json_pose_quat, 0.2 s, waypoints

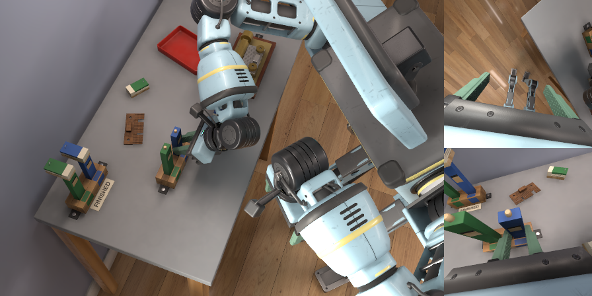R 533 -184 72, 55 -47 -69, -65 -76 0, 28. L 413 128 238, 0 0 -100, 0 -100 0, 110. Base. Camera 670 418 1127, -19 -46 -87, -94 35 2
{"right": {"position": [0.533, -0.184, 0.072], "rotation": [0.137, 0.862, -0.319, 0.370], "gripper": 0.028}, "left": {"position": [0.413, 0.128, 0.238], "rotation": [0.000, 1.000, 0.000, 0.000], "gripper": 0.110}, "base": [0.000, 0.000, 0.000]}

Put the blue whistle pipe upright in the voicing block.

{"right": {"position": [0.534, -0.184, 0.067], "gripper": 0.000}}
